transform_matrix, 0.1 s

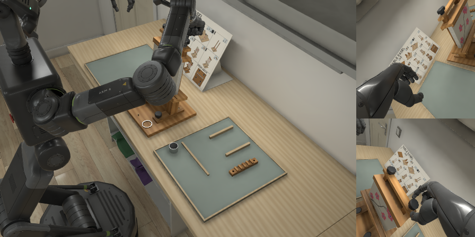R 556 -104 1234, -7 9 -99, 86 52 -1, 20, tips 9 23 124, 23 71 126, 6 45 69, -10 42 62, -22 40 55. L 497 344 1191, 0 0 -100, -87 50 0, 37, tips 15 -21 124, 21 -73 125, 4 -73 125, -12 -73 122, -27 -75 109. Base. Camera -40 -1010 1887, 37 61 -70, 85 -53 0
right matrix: -0.512 0.856 -0.067 0.556 0.852 0.516 0.087 -0.104 0.110 -0.013 -0.994 1.234; gripper: 0.020; thumb: 0.009 0.023 0.124; index: 0.023 0.071 0.126; middle: 0.006 0.045 0.069; ring: -0.010 0.042 0.062; little: -0.022 0.040 0.055
left matrix: -0.501 -0.865 0.001 0.497 -0.865 0.501 0.002 0.344 -0.003 0.000 -1.000 1.191; gripper: 0.037; thumb: 0.015 -0.021 0.124; index: 0.021 -0.073 0.125; middle: 0.004 -0.073 0.125; ring: -0.012 -0.073 0.122; little: -0.027 -0.075 0.109
base: 0.000 0.000 0.000

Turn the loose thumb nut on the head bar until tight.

right matrix: -0.511 0.857 -0.067 0.556 0.852 0.516 0.087 -0.105 0.110 -0.013 -0.994 1.234; gripper: 0.008; thumb: -0.002 0.032 0.124; index: 0.034 0.063 0.125; middle: 0.006 0.045 0.068; ring: -0.010 0.042 0.061
left matrix: -0.501 -0.865 0.001 0.497 -0.865 0.501 0.003 0.344 -0.003 0.000 -1.000 1.191; index: 0.021 -0.072 0.125; ring: -0.012 -0.074 0.122; little: -0.028 -0.075 0.109
